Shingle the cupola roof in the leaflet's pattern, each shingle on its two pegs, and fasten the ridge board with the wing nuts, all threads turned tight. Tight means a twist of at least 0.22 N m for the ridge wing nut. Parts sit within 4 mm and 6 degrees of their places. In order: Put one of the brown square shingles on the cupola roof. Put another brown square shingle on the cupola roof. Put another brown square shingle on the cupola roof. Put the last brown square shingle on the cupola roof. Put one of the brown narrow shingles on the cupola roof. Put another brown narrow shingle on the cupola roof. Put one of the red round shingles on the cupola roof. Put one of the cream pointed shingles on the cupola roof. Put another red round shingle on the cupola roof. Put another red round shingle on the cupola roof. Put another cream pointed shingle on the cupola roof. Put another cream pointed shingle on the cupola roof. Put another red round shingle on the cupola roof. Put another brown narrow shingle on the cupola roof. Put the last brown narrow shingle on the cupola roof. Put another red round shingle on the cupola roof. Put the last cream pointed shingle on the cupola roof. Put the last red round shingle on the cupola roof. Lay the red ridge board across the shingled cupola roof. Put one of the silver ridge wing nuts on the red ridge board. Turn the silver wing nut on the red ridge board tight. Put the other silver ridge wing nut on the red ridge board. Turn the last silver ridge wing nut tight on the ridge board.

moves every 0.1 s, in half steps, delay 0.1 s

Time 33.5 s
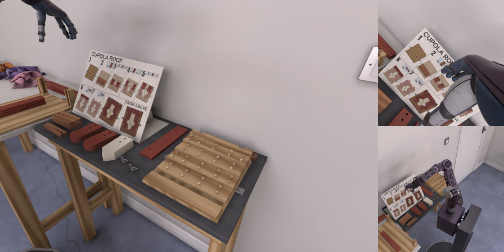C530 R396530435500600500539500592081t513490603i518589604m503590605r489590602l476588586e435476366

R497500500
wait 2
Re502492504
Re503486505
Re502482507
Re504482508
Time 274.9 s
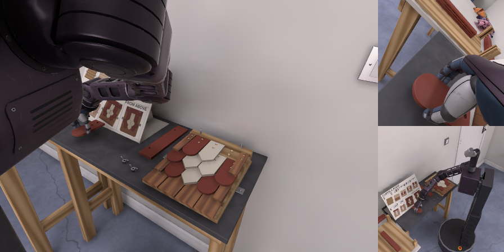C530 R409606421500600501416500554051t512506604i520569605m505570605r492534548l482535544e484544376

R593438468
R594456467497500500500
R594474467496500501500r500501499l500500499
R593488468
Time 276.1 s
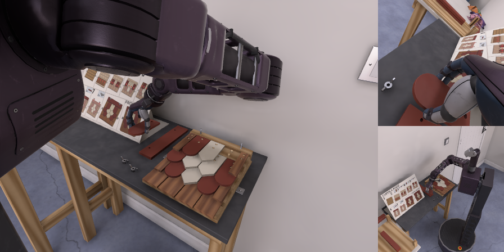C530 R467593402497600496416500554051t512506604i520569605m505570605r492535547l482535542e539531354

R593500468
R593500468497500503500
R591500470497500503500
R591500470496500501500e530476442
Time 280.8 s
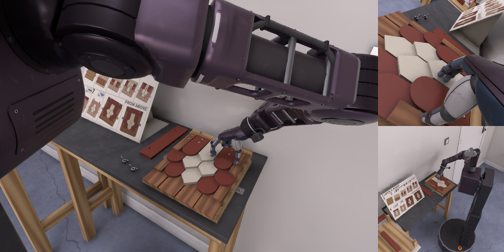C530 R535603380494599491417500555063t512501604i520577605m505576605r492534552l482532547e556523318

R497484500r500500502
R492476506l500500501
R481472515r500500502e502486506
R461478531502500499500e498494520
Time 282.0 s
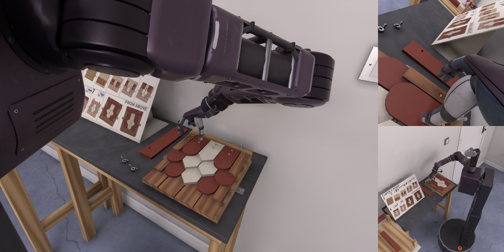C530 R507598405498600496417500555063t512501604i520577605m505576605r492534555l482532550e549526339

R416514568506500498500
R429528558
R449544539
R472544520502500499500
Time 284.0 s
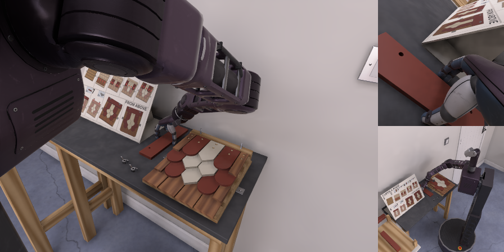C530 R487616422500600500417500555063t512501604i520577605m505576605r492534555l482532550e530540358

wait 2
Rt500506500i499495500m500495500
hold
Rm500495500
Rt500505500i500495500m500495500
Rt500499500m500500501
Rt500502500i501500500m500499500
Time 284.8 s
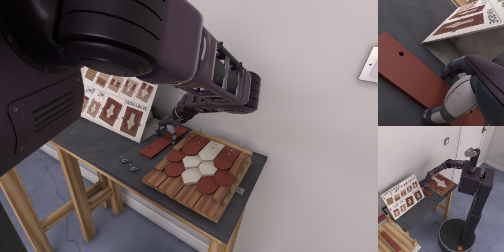C530 R487616422500600500417500555053t512506604i520572605m505572605r492534555l482532550e530540358

Rt500509500i500498500m500497499r500500499l500501499
Rt501517499i499495500m500493499r500500497l500500498
Rt501520498i499492500m500491499l501500498
Ri499491500l501500498
Rt501519498i499490499m500489498r500500498l501500498
Rr500500498l500500498
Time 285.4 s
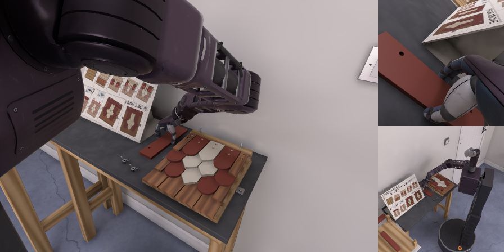C530 R487616422500600500417500555051t513508604i520571606m505571605r492534552l483533547e530540358

R499498498r500500498l500500498
R499488498r500500498l500500498
R499474498
R500452497500508500500r499500498l500501498e527460499
R505432496500518500500
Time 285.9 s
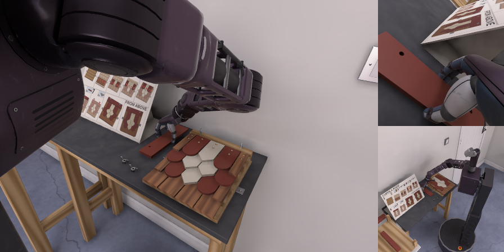C530 R487614422500600500417500555051t513507605i519571605m505571605r492534550l483533545e531539358

R515422493500528500500
R522422490500534500500r500501499l500501499
R530434486500538500500
R536448484500540500500
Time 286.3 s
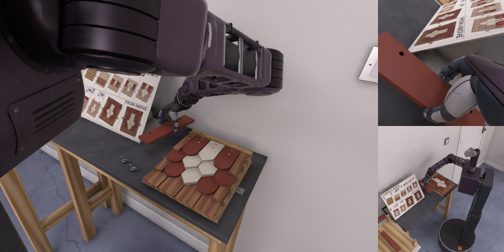C530 R490599421500600500428500569051t513507605i519571605m505571605r491534548l482534543e539527355

R542470482498540501500
R545488482498538501500
R549498481500538500500m500490499r500501499l500501500
R547498482500540500500
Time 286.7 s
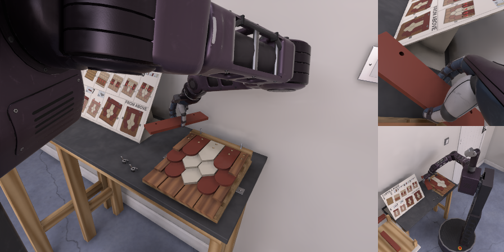C530 R499592418500600500450500586051t513507605i519571605m505571605r492535548l482534543e546523347

R548500479500540500500
R547500482500538500500
R547498482500538500500
R547498482500540500500
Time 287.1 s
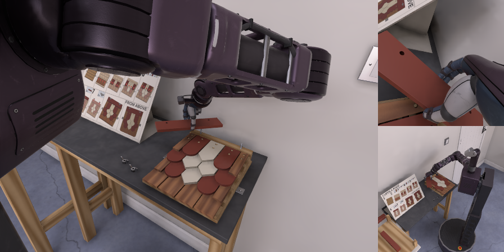C530 R509592414500600500476500597051t513507605i519571605m505571606r492535547l482535543e550525339

R549500481500538500500
R549500481499538498500
R547498482499538498500
R546500481500540500500
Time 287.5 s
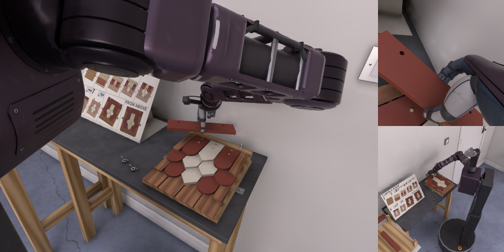C530 R520592410500600500504500600051t513507605i519571605m505571606r492535547l482535543e552525333

R545498482502540499500e506496482
R541500484500538500500e506494488
R534500488500538500500e502498493
R527506489500538500500e499504498
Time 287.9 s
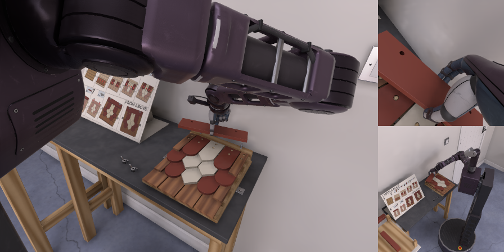C530 R530592407500600500532500595051t513507605i519571605m505571606r492535547l482535543e554524329

R517512492499532498500
R509516495499524498500
R504510499
R500504500500504500500
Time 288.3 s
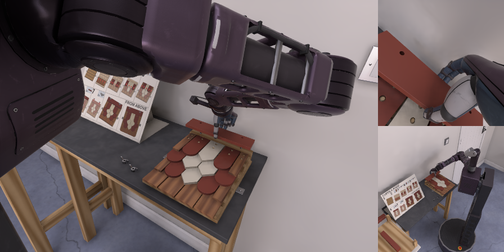C530 R534595405500600500553500585051t513507605i519571605m505571606r492535547l482535543e553526329

hold
hold
hold
R496502498499500496500
R497508497499500493500
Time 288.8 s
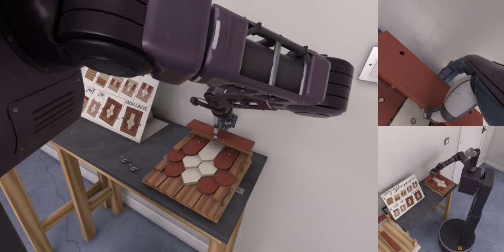C530 R535595405500600500554500584051t513507605i519571605m505571606r492535547l482535543e553526330

R497518497
R499524498500500497500
R497522500
R497518500
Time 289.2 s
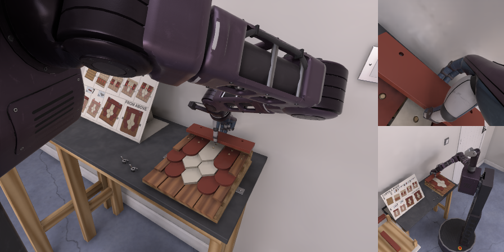C530 R535599405503600500554499584051t513507605i519571605m505571606r492535547l482535543e552528331

R497512500
R499508498
R499504498
R499502498
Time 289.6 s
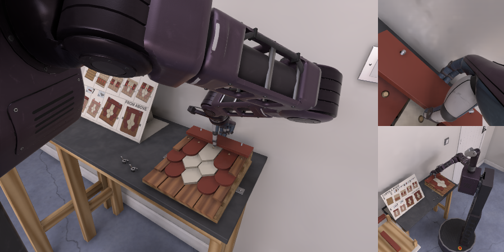C530 R535602405503600500554499584051t513507605i519571605m505571606r492535547l482535543e551530331

R497502500
R497500500
hold
hold
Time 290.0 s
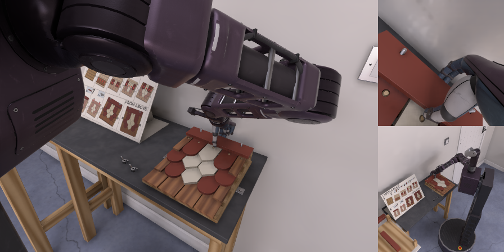C530 R535603405503600500554499584052t512507604i520571605m505571606r492535547l482535543e551530331

Rt500510499i500496500m500495499
Rt501500500i500499500m500499500
Rt500498500i500502500m500502500
Rt500496500i500504500m500504500
Rt500495500i500506500m500506500r500500501l500500501
Rr500498503l500498504
Rt500498500i500502500r500499505l500499503
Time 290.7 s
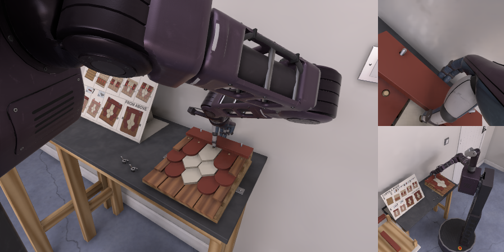C530 R535603405503600500554499584062t513502604i520576605m505576606r492535548l482535543e551530331

Rr500499503l501498504
Rr500500502l500500502
Rr500500502
R497494500l500500501
R497482500r500500502l500500501
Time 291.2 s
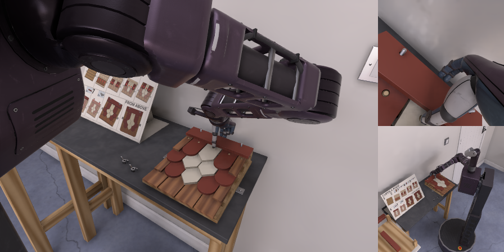C530 R535603405503600500554499584064t512501604i520577605m505578606r492534552l482534548e551530331

R496474498500496500500r500500502
R496472498500488500500l500500501
R492478496500478500500m500499500r500500502l501499502
R487490497500468500500r500500501
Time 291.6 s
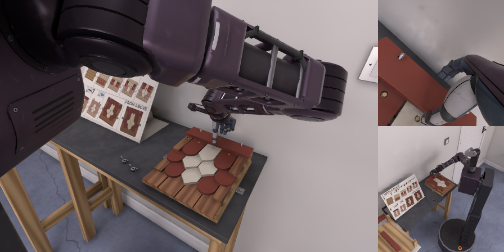C530 R534598405503600500551499586064t512501604i520577605m505578606r492534554l481534549e552528330

R482496497500462500500
R476498496500460500500
R471500493500460500500
R465500492500462500500
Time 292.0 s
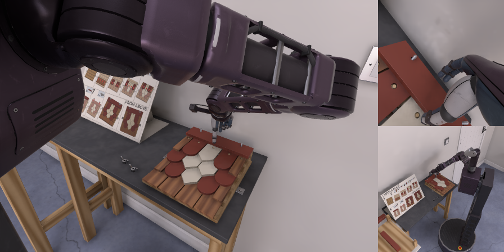C530 R531597404503600501528499596064t512501604i520577605m505577606r492534555l482533550e554526327

R462500492500462500500
R460500492498460501500
R458500490498460501500
R457498491500462500500e502488506
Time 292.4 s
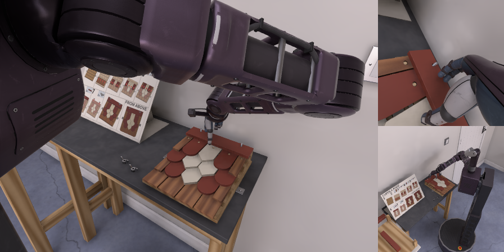C530 R524597402503600501500499600064t512501604i520577605m505577606r492534555l482533550e554525326

R458498490500462500500e502486509
R458498493500462500500
R458500493498462501500
R457500491498460501500
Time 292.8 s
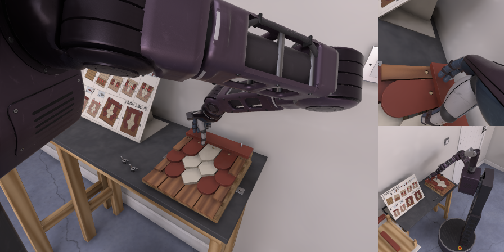C530 R515597401503600502472499596064t512501604i520577605m505577606r492534555l482533550e554523328

R458498490498460501500
R458498490500462500500
R460500492500462500500
R458500493498462501500
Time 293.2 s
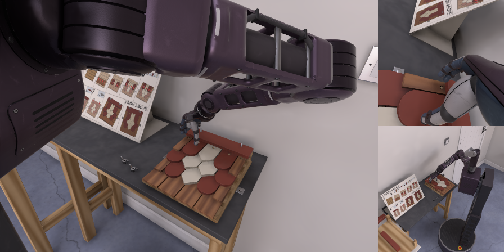C530 R507597399502600502447499585064t512501604i520577605m505577606r492534555l482533550e553521332

R458500493498462501500
R457500491500460500500e489482534
R458500490500460500500
R458498490500460500500
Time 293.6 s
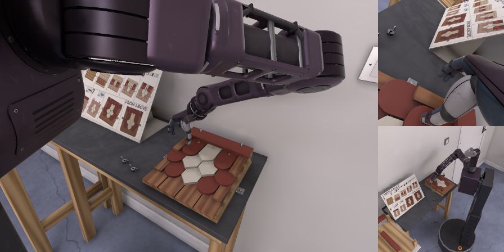C530 R499597397501600502425499567064t512501604i520577605m505577606r492534555l482533550e551518339

R457500491500460500500
R457498491500460500500
R458500490498462501500
R458500490500462500500
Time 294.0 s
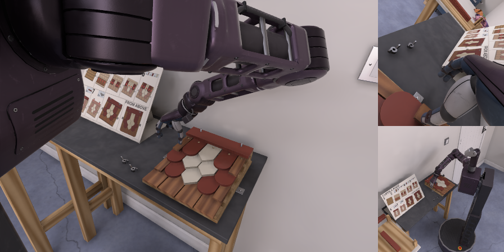C530 R490597396500600502410499543064t512501604i520577605m505577606r492534555l482533550e549518345

R458500490499462498500
R457498491499460498500
R457498491500460500500
R457500491500460500500
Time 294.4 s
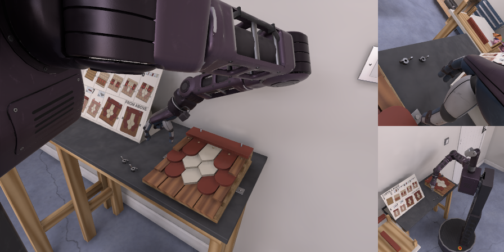C530 R482597394500600501401500516064t512501604i520577605m505577606r492534555l482533550e545521350

R458500490500462500500e474504534
R460500492500462500500e472506533
R460498492500462500500e470510532
R458498490499462498500e467512532
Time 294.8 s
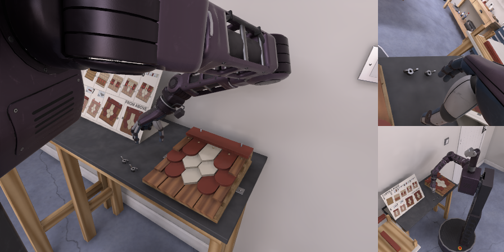C530 R474597392500600501401500488064t512501604i520577605m505577606r492534555l482533550e539523357

R458500490499462498500e462508536
R457500491500462500500e461508534
R458500493500462500500e461508531
R460498492500460500500e458508531
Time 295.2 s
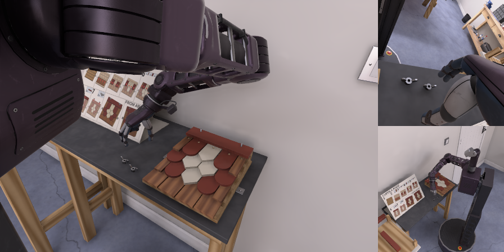C530 R465597391500600501408500461064t512501604i520577605m505577606r492534555l482533550e531525364

R462504492499460498500e456508531
R468514492499462498500e454510529
R474530493500462500500
R478544495500462500500
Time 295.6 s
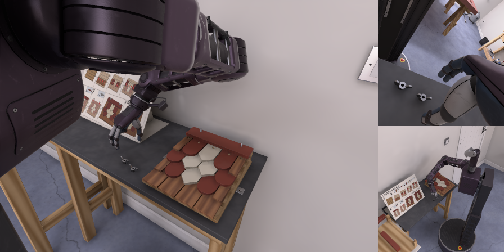C530 R458598389500600500423500437064t512501604i520577605m505577606r492534555l482533550e522527371

R483546495502466499500
R489536496502472499500
R493522498502482499500
hold
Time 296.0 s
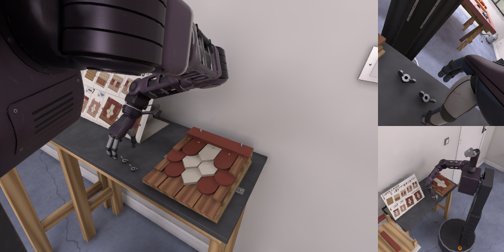C530 R455607388500600500440500420064t512501604i520577605m505577606r492534555l482533550e513533374

R497500500500498500500
R499498498
hold
Rt500506500i500494500m500494500
R497502500t500512500i500488500m500488500
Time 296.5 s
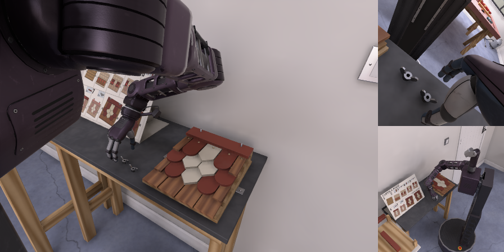C530 R455608388499600500443500417064t512501604i520577605m505577606r492534555l482533550e511534374

Rt500512500i500488500m500488500
R497504500t500511500i500488500m500488500
R497504500t500510500i500495500m500494499
R497504500i500495500m500494500
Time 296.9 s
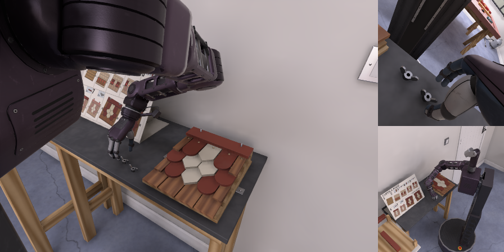C530 R454609388500600500443500418038t513513605i520564605m505564606r492534555l482533550e511534374

Rt500503500i500496500m500497500
R499504498i500498500m500499500
R499504498t501507498i500496499m500496498r500500499l500500499
R497504500t500504499i500498499m500497499r499500500
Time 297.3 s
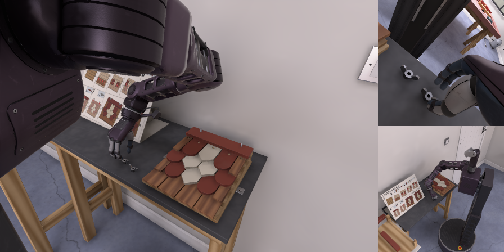C530 R454610389500600500443500418027t513519605i520559605m505559606r492534555l482533550e511534374

R497504500t501509498i500495499m500495499r500500498l500500498
Rt500497501i500501501m500502501r500500501l500500501
R499504498r500500501l500500501
R499508498t499495501m500503501
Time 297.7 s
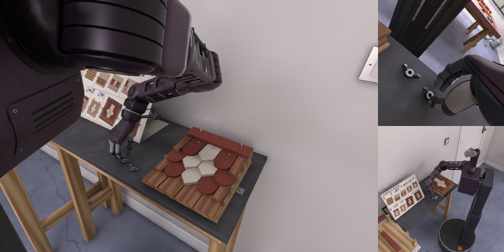C530 R454610389500600500443500418017t513526603i520555605m505555604r492534554l482533549e510535374

R497512500
R497514500
R497516500
R499516498
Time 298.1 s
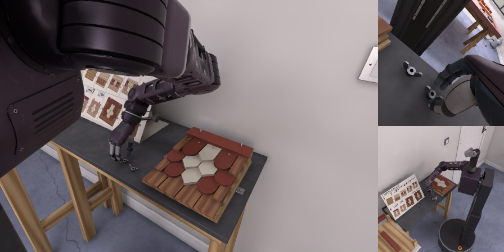C530 R454613389499600500443500418024t513521604i520557606m505558605r491534556l482533550e509537374

R497512497
R499508498
R497506500
hold
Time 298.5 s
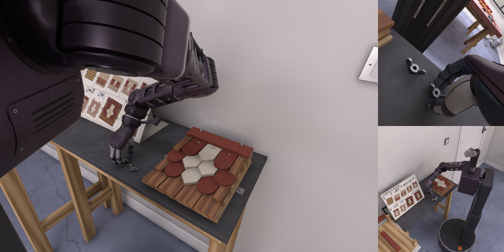C530 R454616389500600500443500418024t513521604i520557606m505558605r491534556l482533550e508538373

hold
hold
Rt500505500i500494500m500495500
R499500498
Ri500493500m500495500
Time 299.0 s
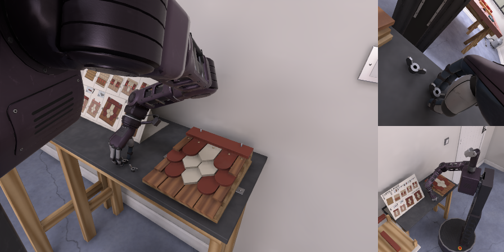C530 R454616389500600500443500418020t513523604i520555606m505555605r491534556l482533550e508539373

Rt500504501i500493500m500494500
Rt500503501i500493500m500495500
Rt500504500i500492499m500494500
Rt500501500i500498499
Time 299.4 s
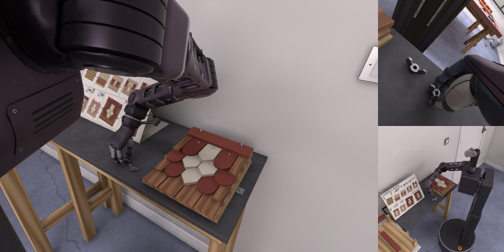C530 R454616388499600500443500418010t513527605i520549607m505549606r491534556l482533550e508539373

Rt501509497i499495498m500497498r500500499l500500499
Rt501515495i498493497m499495497r500500497l501500498
Rt502519493i498491497m499494496
R499500498t502517494m499493496l501500498
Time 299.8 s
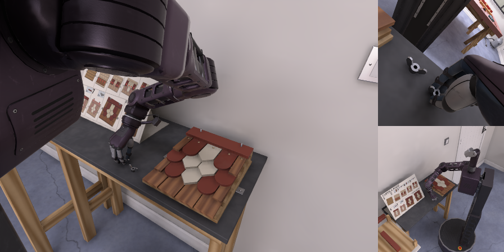C530 R454616389500600500443500418007t512528605i521547606m505548605r491534554l482533549e508539373

Ri498490497r500500498l501500498
Rt503515495r500500498
Rt503511497i498493497m500495498r500500498l500500498
Rr500500498l500500498
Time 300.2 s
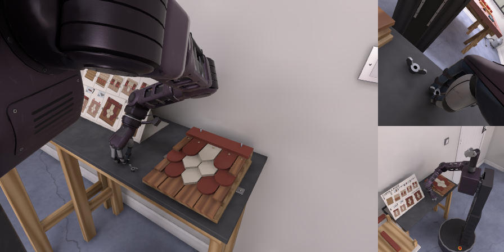C530 R454616389500600500443500418006t512529604i521546606m504548605r492534552l483533547e508539373

Rr500500498
R497494500r500500498l500501498
R497482500e502486506
R501462502500504500500e518470506
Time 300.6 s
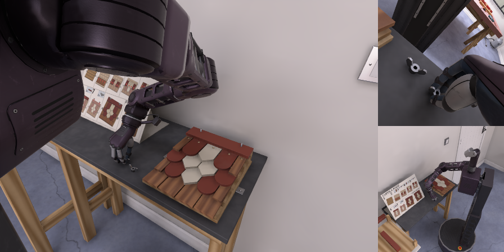C530 R454615389500600500443500418007t512528605i521547606m505548605r492533549l482533544e508538373

R510442502500514500500r500501499l500501499
R522428508499524498500
R538422515499532498500t503513495i498492497r500501499
R552432522500538500500t503515495m500494497r500501499l500501499
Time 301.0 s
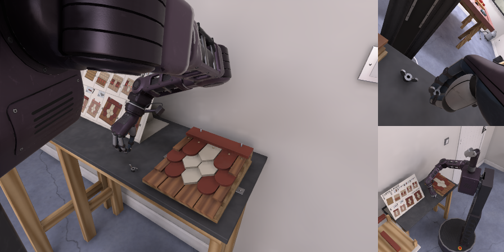C530 R458603390500600500434500425007t512528605i521547606m505548605r492534548l482534543e515531373

R561452528500540500500t503516495i497491497m500493497e563464470
R565472530500540500500t503513496m500494497r500501499e553478467
R566488531500540500500t502511497i498492497m500495498e546486468
R566498531500540500500r499501499
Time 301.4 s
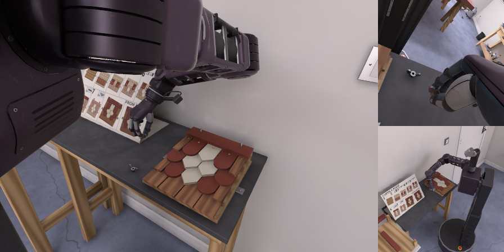C530 R471594396500600500415500447007t512529605i520547606m505548605r492535547l482535543e528524367

R569500531500540500500
R568500530500538500500
R566500531500538500500
R566500531500540500500
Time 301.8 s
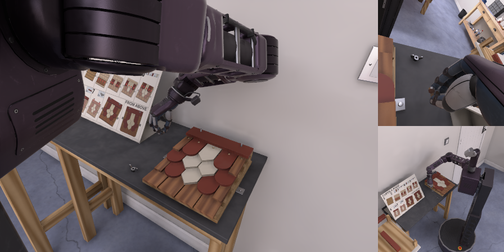C530 R486594403500600500404500472007t512528605i521546606m505548605r491536547l481535542e536523361

R566498531500540500500e523492474
R568498530502540499500
R568500530500540497500
R565500530499540498500
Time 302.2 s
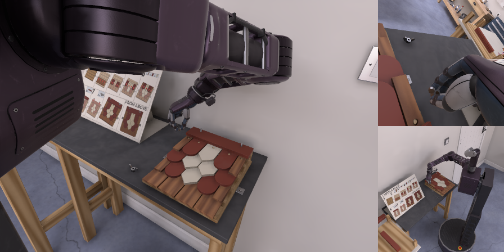C530 R500594410500600500400500501007t512528605i521546606m505548605r491536547l481535542e540522356

R568500530500540500500
R564498531502540499500
R557498526502538499500t503512496
R542498520502536499500t504513496
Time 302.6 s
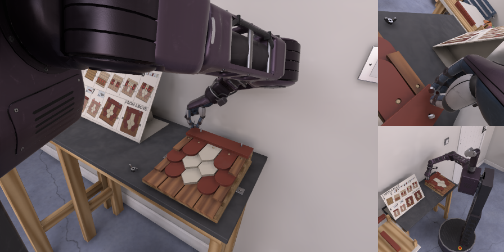C530 R514594416500600500405500530007t512528605i521546606m505548605r491536547l481535542e543523352

R527498511500530500500e508494491
R515498506500518500500e505492496
R505498503502508499500
hold
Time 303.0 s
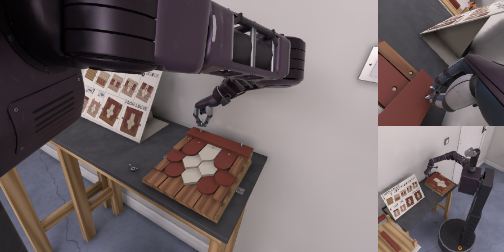C530 R520594418500600500411500546007t513528605i521547606m505548605r491536547l481535542e544522351

hold
R497498497
hold
hold
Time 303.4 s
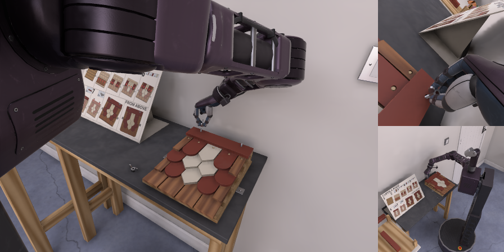C530 R520594419500600500412500547007t513528605i521547606m505548605r491536547l481535542e544522350

Re500510497
Re501516492
Rt502512496e500524490
hold
